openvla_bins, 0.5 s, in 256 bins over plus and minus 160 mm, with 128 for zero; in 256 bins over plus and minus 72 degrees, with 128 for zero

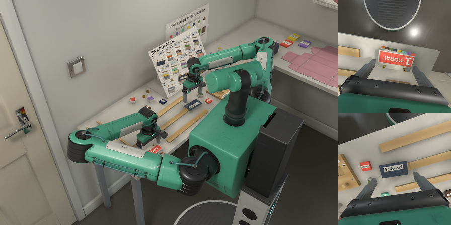R 133 -91 1847, 1 74 67, -76 44 -47, 106. L -95 173 1594, 2 73 68, -69 50 -52, 106. Base. Camera 2055, 0 -74 -68

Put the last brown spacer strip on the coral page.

128 128 128 128 128 128 247 82 102 134 128 127 129 247 128 128 128
